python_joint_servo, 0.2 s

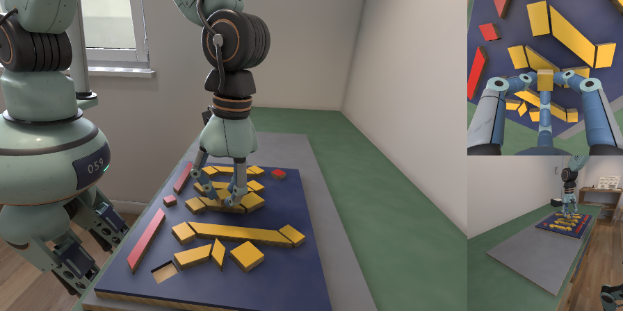R joints 22 35 97 2 45 -29, 456 -193 70, -6 0 -100, 99 10 -6, 24, tips 0 -21 146, 18 11 146, -16 9 145. Torso joints 277. Base. Camera 514 -565 324, -10 90 -43, 99 12 2
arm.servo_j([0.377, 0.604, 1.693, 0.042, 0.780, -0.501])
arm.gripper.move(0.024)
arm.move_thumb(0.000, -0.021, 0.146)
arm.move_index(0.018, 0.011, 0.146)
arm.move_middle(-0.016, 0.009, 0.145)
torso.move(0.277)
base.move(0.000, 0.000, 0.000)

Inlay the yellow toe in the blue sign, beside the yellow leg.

arm.servo_j([0.432, 0.611, 1.684, 0.041, 0.793, -0.290])
arm.gripper.move(0.010)
arm.move_thumb(0.000, -0.018, 0.145)
arm.move_index(0.015, 0.008, 0.145)
arm.move_middle(-0.014, 0.008, 0.145)
